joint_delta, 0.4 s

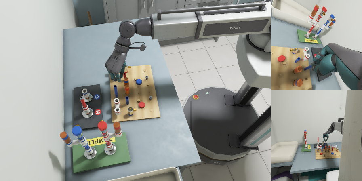R joints -12 89 160 31 -69 -59, 704 245 990, -1 0 -100, 41 91 -1, 7, tips 16 36 122, 23 59 122, 6 57 123, -8 30 67, -17 31 60. Torso joints 702. Base. Camera 535 835 1803, 9 -54 -84, -99 -13 -2

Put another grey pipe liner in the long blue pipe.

R499482525504523495493t500506498i500499500m500496498r500500499l501500501
